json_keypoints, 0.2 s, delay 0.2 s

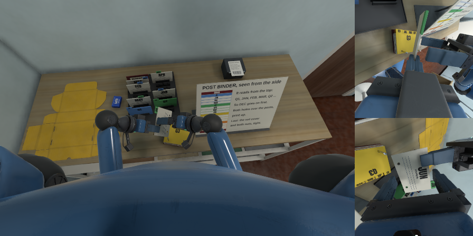R 363 42 182, 27 74 -62, -10 66 74, 94. L 336 95 179, 13 -67 -74, -29 -73 62, 3. Base. Head 0 66. Camera 89 0 855, 41 0 -91, 0 -100 0
{"right": {"points": [331.0, -46.6, 256.0, 368.8, 4.2, 139.2, 357.4, 79.6, 224.0]}, "left": {"points": [320.8, 174.5, 266.8, 333.0, 86.1, 185.7, 339.6, 103.2, 171.4]}, "base": [0.0, 0.0, 0.000], "head": [0.000, 1.151]}

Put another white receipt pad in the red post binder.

{"right": {"points": [333.0, -39.4, 250.6, 371.6, 9.9, 133.4, 358.9, 86.5, 216.9]}, "left": {"points": [320.1, 174.8, 265.2, 331.5, 86.9, 183.7, 336.8, 101.5, 171.1]}}
